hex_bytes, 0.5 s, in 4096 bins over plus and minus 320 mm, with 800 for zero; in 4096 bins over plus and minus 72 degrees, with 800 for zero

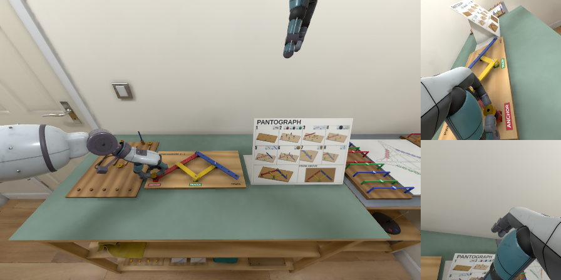R 208 42 433, 0 100 0, 45 0 89, 119, tips 21 -14 152, 30 130 154, 6 130 155. L -251 527 390, 1 100 2, -94 1 -34, 9, tips 24 -37 133, 26 -77 135, 9 -56 79. Base. Camera 570, 0 63 77, 100 0 0

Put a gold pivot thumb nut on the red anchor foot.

8008008008008008000008008008008008008008008008008167F380C7F980FC7AFFF800800800800800800800800800800800800
